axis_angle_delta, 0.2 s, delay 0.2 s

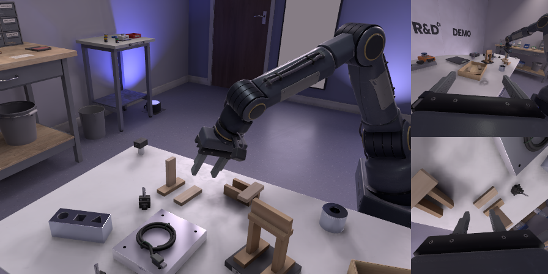R 401 -643 73, -3 -41 -91, 63 -72 30, 45. L 387 175 185, 45 -89 -7, -89 -45 0, 110. Base. Camera 1036 -404 493, -84 -32 -43, -37 93 3

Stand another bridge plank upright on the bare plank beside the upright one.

right position: -1.4 4.1 0.3; rotation: 0.37 -0.74 -0.56 18.4
left position: 0.0 0.0 0.0
base: 0.0 0.0 0.0
